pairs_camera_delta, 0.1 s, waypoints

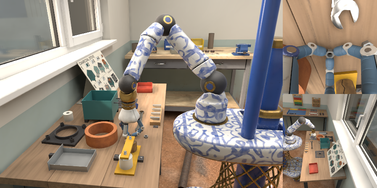R -51 195 957, 2 93 36, 68 25 -69, 16, tips 0 -16 132, 14 8 132, -13 8 132. Base. Camera 523, -2 -93 -36

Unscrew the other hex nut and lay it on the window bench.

position x=-1 y=-44 z=-17 rotation rx=+0.0 ry=+0.0 rz=+0.0 grip=+18 thumb thumb_x=+0 thumb_y=-11 thumb_z=+0 index index_x=+10 index_y=+6 index_z=+0 middle middle_x=-10 middle_y=+6 middle_z=+0 | base forward=+0 left=+0 turn_left=+0.0
